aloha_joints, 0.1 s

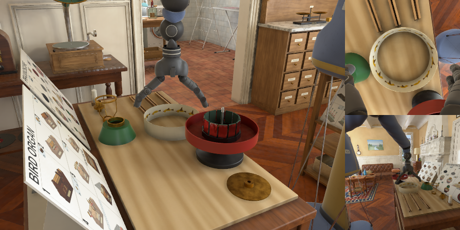R joints 104 32 -116 103 -69 6 -7, 764 -156 94, 1 0 -100, -97 23 -1, 152, tips 0 -119 156, 15 119 160, -15 118 160. Torso joints 737. Camera 1069 731 493, -30 -86 -42, -94 33 0
[1.808, 0.552, -2.032, 1.795, -1.201, 0.109, -0.117, 1.00, 0.000, -0.119, 0.156, 0.015, 0.119, 0.160, -0.015, 0.118, 0.160, 0.737]

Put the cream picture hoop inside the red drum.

[1.785, 0.551, -2.037, 1.788, -1.189, 0.089, -0.121, 1.00, 0.000, -0.119, 0.156, 0.015, 0.118, 0.160, -0.015, 0.119, 0.160, 0.737]
